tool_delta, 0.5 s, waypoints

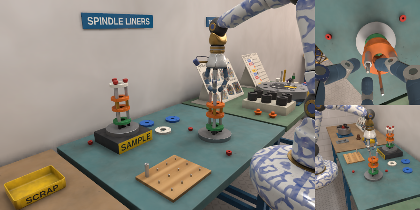R 237 235 974, -3 100 -3, 32 4 95, 25, tips 0 -21 146, 18 10 147, -18 10 146. Base. Camera 1289, -1 29 96, 100 4 0

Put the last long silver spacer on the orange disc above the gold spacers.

R540416485499499478501t500500500i500500500m500500500 B500500500
